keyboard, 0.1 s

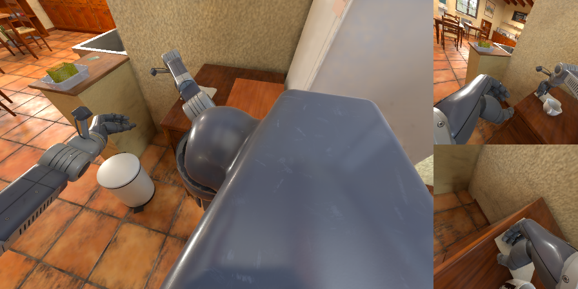R -180 503 769, 13 98 -13, -11 15 98, 30, tips 15 24 125, 21 69 126, 4 69 126, -13 70 122, -28 72 109. L -303 375 415, 50 50 70, 79 7 -61, 22, tips 15 -28 125, 21 -66 125, 4 -65 125, -12 -66 122, -27 -68 109. Camera 528, 0 76 64, 100 0 0

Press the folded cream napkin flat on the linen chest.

R> f1 L> x1
